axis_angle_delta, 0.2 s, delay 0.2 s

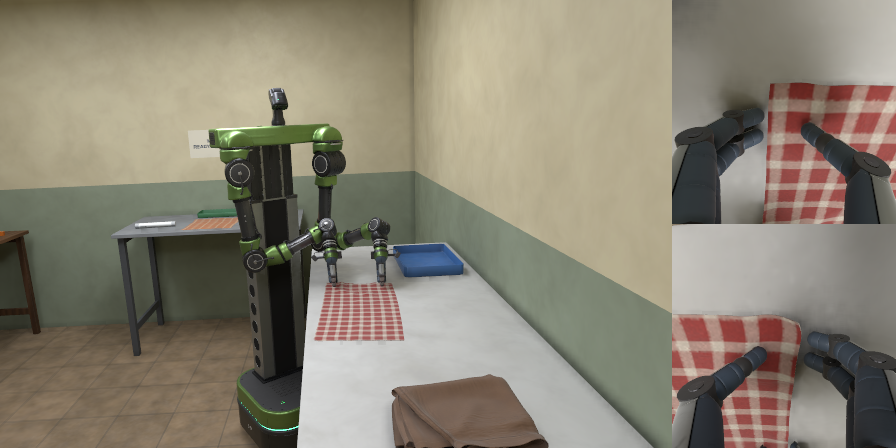R 277 91 17, 5 3 -100, -86 50 -3, 38, tips 0 -26 144, 12 31 145, -12 27 146. L 407 254 16, 4 -1 -100, 80 -60 4, 36, tips 0 26 144, 12 -28 146, -12 -28 145. Base. Camera 1992 -1003 709, -82 53 -21, 55 83 -4

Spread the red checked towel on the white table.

right position: 0.7 -0.4 -0.4; rotation: -0.38 -0.92 0.01 1.1; gripper: 2.0; thumb: 0.0 0.0 0.1; index: 0.0 -0.5 0.2; middle: 0.0 -0.1 0.1
left position: 0.5 -0.5 -0.3; rotation: -0.72 -0.69 -0.09 1.1; gripper: 2.0; thumb: 0.0 0.1 0.2; index: 0.0 0.2 0.2; middle: 0.0 0.2 0.2
base: 0.0 0.0 0.0
